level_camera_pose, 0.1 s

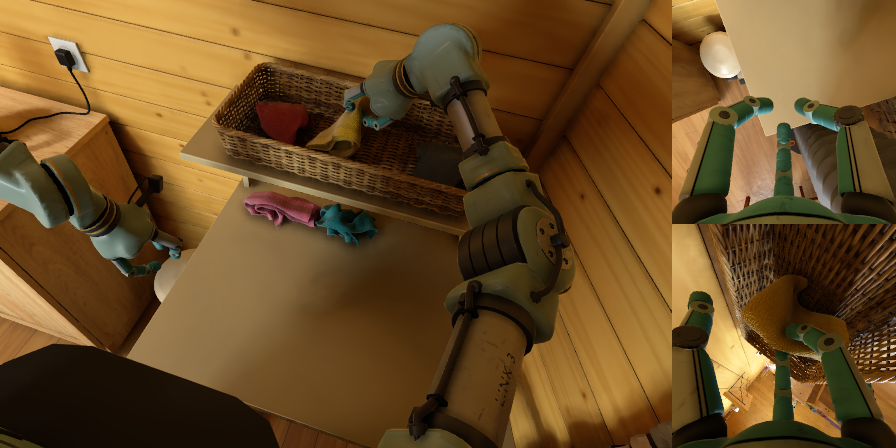R 77 442 620, -37 75 54, -49 33 -81, 60, tips 0 -88 145, 12 4 148, -13 5 149. L -270 616 395, 25 94 23, 97 -24 -7, 29, tips 0 22 146, 19 -11 147, -19 -11 147. Base. Camera 874, 6 79 61, 100 -7 0
R519611405463575554451533419060t500500500i500500500m500500500 L433654349525594523597476493029t500500500i500500500m500500500 B500500500

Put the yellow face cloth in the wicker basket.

R522612404462575553452533419045t500501500i495499498m505499498
